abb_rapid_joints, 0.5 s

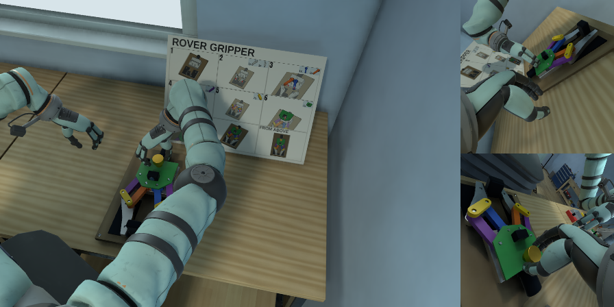R joints 87 11 -73 46 151 -105 -65, 474 69 68, -2 0 -100, -82 57 1, 35, tips 13 16 104, 18 63 105, 3 63 105. L joints 17 50 -4 134 96 -101 29, 380 218 105, 0 0 -100, -65 76 0, 24, tips 12 -21 104, 18 -58 105, 3 -57 105. Torso joints 243. Base. Camera 132 -392 785, 52 35 -78, 60 -80 4
T_ROB_R: MoveAbsJ [86.6,10.9,-73.0,45.5,151.0,-104.5,-64.8], vmax, fine, tool0;
T_ROB_R: g_MoveTo 34.6;
T_ROB_R: Set_thumb [13.0,15.8,104.2];
T_ROB_R: Set_index [17.6,62.8,105.4];
T_ROB_R: Set_middle [3.4,63.2,105.2];
T_ROB_L: MoveAbsJ [16.6,49.8,-4.5,134.4,95.8,-100.9,29.1], vmax, fine, tool0;
T_ROB_L: g_MoveTo 23.7;
T_ROB_L: Set_thumb [12.2,-21.3,103.8];
T_ROB_L: Set_index [18.1,-57.8,105.2];
T_ROB_L: Set_middle [3.0,-57.5,104.9];
Set_torso [243.4];
Set_base [0.0,0.0,0.0];

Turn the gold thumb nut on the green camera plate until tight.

T_ROB_R: MoveAbsJ [86.8,11.1,-73.3,45.8,150.6,-104.9,-64.7], vmax, fine, tool0;
T_ROB_R: g_MoveTo 27.3;
T_ROB_R: Set_thumb [13.0,19.8,104.2];
T_ROB_R: Set_index [17.6,57.8,105.4];
T_ROB_R: Set_middle [3.4,58.2,105.2];
T_ROB_L: g_MoveTo 24.0;
T_ROB_L: Set_thumb [12.4,-21.8,103.9];
T_ROB_L: Set_index [18.1,-57.9,105.1];
T_ROB_L: Set_middle [3.1,-57.5,104.9];
Set_base [0.0,-0.1,0.0];
